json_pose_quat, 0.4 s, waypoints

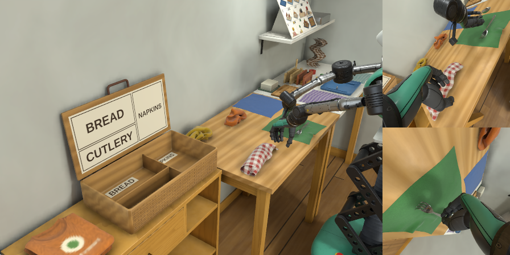R 449 -22 861, -54 -62 -57, 84 -32 -45, 0, tips 14 43 123, 21 52 125, 4 51 125, -12 55 121, -28 52 110. L 378 330 922, 0 0 -100, -87 49 0, 35, tips 15 -22 124, 21 -72 125, 4 -72 125, -13 -73 122, -28 -74 109. Base. Camera -127 1665 1712, 53 -71 -46, -80 -60 0
{"right": {"position": [0.449, -0.022, 0.861], "rotation": [0.067, 0.668, 0.581, -0.460], "gripper": 0.000, "thumb": [0.014, 0.043, 0.123], "index": [0.021, 0.052, 0.125], "middle": [0.004, 0.051, 0.125], "ring": [-0.012, 0.055, 0.121], "little": [-0.028, 0.052, 0.110]}, "left": {"position": [0.378, 0.330, 0.922], "rotation": [0.000, 0.505, -0.863, -0.002], "gripper": 0.035, "thumb": [0.015, -0.022, 0.124], "index": [0.021, -0.072, 0.125], "middle": [0.004, -0.072, 0.125], "ring": [-0.013, -0.073, 0.122], "little": [-0.028, -0.074, 0.109]}, "base": [0.000, 0.000, 0.000]}

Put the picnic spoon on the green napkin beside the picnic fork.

{"right": {"position": [0.450, -0.026, 0.849], "rotation": [0.054, 0.668, 0.594, -0.445], "thumb": [0.016, 0.048, 0.121], "index": [0.020, 0.046, 0.124], "middle": [0.004, 0.050, 0.124]}, "left": {"middle": [0.004, -0.072, 0.126], "ring": [-0.013, -0.072, 0.122]}}
